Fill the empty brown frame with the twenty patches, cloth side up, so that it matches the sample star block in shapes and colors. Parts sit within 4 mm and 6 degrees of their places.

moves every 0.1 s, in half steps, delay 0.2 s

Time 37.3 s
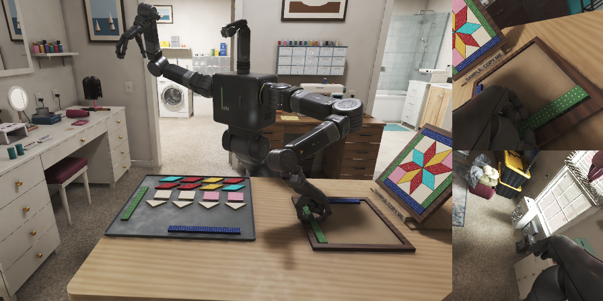C521 R391511591500600500433500426096t515488623i521606624m504606625r487607622l472604602e405526654 L569628432500600491400500501009t516471607i518437608m506456564r490458557l478459552e603554479

Lt500502500
Lt500503500i500498500
Lt500502500i499497500m500500502r500500502l500500502
Lt501500500i500498500m500500506l501502503
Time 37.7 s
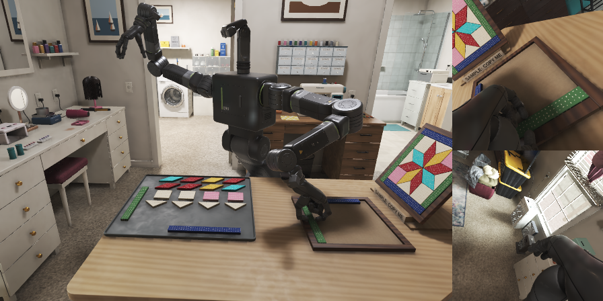C521 R391511591500600500433500426096t515488623i521606624m504606625r487607622l472604602e405526654 L569628432500600491400500500011t516473607i518436608m506456564r490458557l478459552e603554478

Lm500500506r500502506l501502503
Lm500500506r500501505l500501502
Lm500500504l500500502
Lm500500503r500500502l500500502
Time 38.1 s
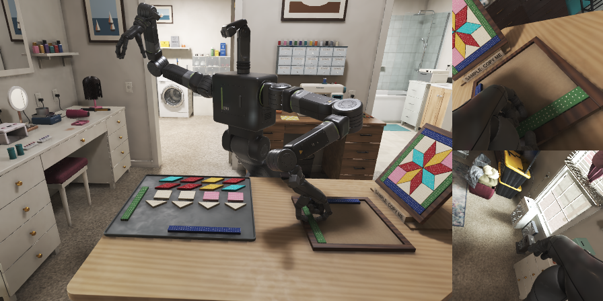C521 R391511591500600500433500426096t515488623i521606624m504606625r487607622l472604602e405526654 L569628432500600491400500500012t517473607i518434608m506456571r490460563l479461555e603554478

Lr500500502
L500490500l500500502
L497480501t500501500i499499500r500500502
L492466499500504500500l500500502
L484458499500508500500i500499500
